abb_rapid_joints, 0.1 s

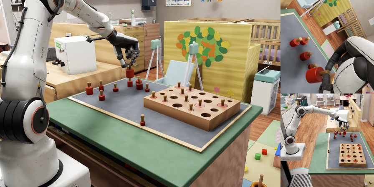R joints -28 26 84 -58 48 28, 745 234 173, 14 -31 -94, 98 15 9, 2, tips 25 49 154, 26 80 156, 9 64 89, -15 60 80, -31 59 72. Torso joints 446. Base. Camera -171 -627 494, 70 62 -35, 65 -76 -3
MoveAbsJ [-27.8,25.7,84.3,-57.9,48.1,28.2], vmax, fine, tool0;
g_MoveTo 1.9;
Set_thumb [24.7,48.8,153.9];
Set_index [25.9,79.9,156.5];
Set_middle [9.4,64.2,88.5];
Set_ring [-14.6,60.4,79.6];
Set_little [-31.0,59.2,72.4];
Set_torso [446.3];
Set_base [0.0,0.0,0.0];

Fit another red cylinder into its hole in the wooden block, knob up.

MoveAbsJ [-25.4,23.6,87.5,-62.5,53.1,33.2], vmax, fine, tool0;
g_MoveTo 0.0;
Set_thumb [25.5,56.2,151.0];
Set_index [27.6,73.8,153.4];
Set_middle [9.4,64.2,88.4];
Set_ring [-14.9,60.8,78.8];
Set_little [-30.4,59.1,72.6];
Set_base [-0.2,0.2,0.0];
